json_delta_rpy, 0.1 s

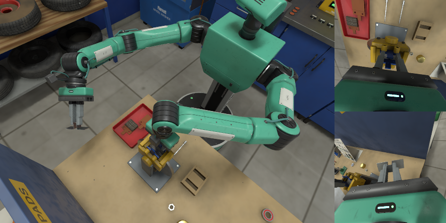R 856 -220 293, 60 59 -54, 52 -80 -29, 14. L 699 47 259, 1 0 -100, 1 100 0, 31. Base. Camera 902 182 909, -43 -28 -86, -66 74 9

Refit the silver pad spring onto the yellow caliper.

{"right": {"position": {"x": -2.7, "y": 4.1, "z": 0.3}, "rotation": {"roll": -0.6, "pitch": 0.7, "yaw": -0.5}, "grip": 0.00}, "left": {"position": {"x": -3.0, "y": 1.5, "z": 9.9}, "rotation": {"roll": -0.1, "pitch": 0.3, "yaw": 2.3}, "grip": 0.27}}
